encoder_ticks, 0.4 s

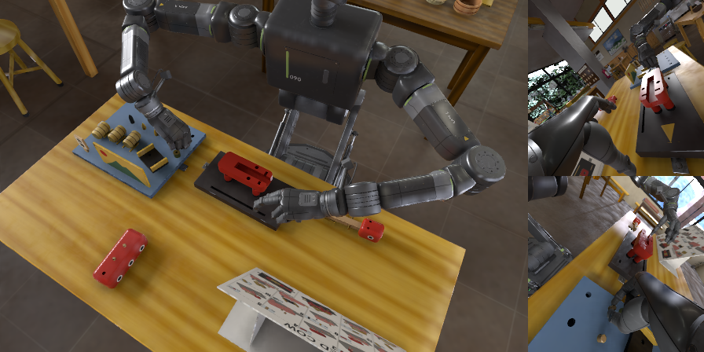R joints 89 84 -85 116 117 -64 -59, 376 -297 16, 0 -1 -100, 12 99 -1, 1, tips 15 35 123, 16 58 124, 6 44 68, -10 40 60, -21 40 54. L joints 83 53 -74 107 112 -38 -34, 501 73 81, 12 -41 -90, -27 86 -43, 96, tips 15 12 123, 23 -106 124, 6 -106 125, -10 -40 66, -21 -39 60. Torso joints 186. Base. Camera 916 205 900, -51 -21 -83, -40 91 1
3066,2998,1078,3369,3384,1318,1382,1,15,35,123,16,58,124,6,44,68,-10,40,60,-21,40,54,2987,2652,1207,3264,3320,1610,1657,96,15,12,123,23,-106,124,6,-106,125,-10,-40,66,-21,-39,60,186,0,0,2048

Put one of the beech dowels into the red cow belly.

3066,2998,1077,3369,3383,1318,1383,4,15,33,124,15,60,126,6,44,71,-10,41,62,-21,39,57,2987,2652,1207,3264,3320,1610,1657,96,15,12,123,23,-106,124,5,-106,125,-10,-40,66,-21,-39,60,186,0,0,2048
